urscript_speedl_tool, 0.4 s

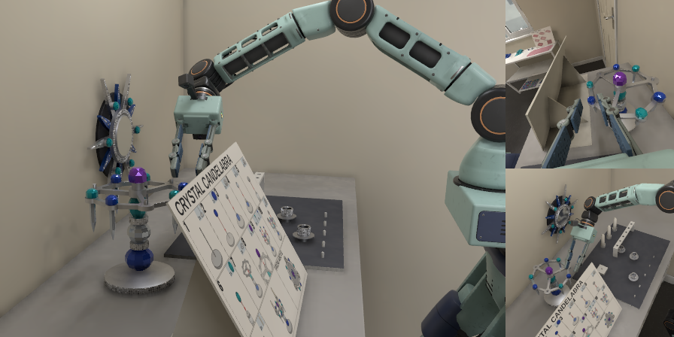R -119 250 1066, -6 54 -84, -100 2 9, 36. Base. Camera 1268, 1 23 97, 100 -2 0

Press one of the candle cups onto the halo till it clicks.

speedl(in_tool([-0.028, -0.064, -0.174, -0.38, -0.22, 0.42]), a=5)
rq_move(185)
set_base([0.000, 0.000, 0.000])
